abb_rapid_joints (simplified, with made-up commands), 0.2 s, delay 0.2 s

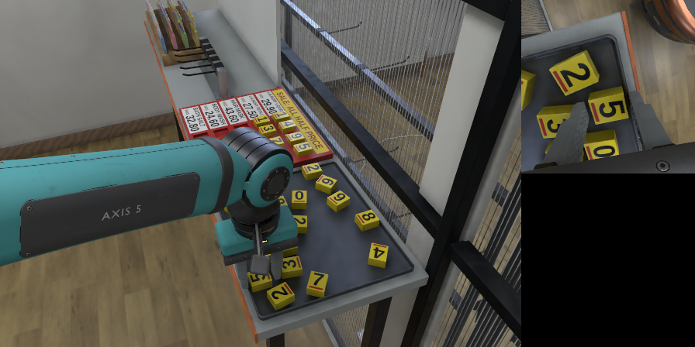R joints -42 -9 121 0 68 -66, 419 324 26, 0 0 -100, -95 -31 0, 43. Camera 449 -105 606, -3 76 -65, 100 1 -4
MoveAbsJ [-42.1,-8.6,120.6,-0.1,68.0,-65.6], v10, fine, tool0;
g_MoveTo 43.0;

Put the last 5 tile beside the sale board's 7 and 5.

MoveAbsJ [-42.1,-8.6,120.7,-0.1,68.0,-65.6], v10, fine, tool0;
g_MoveTo 0.0;
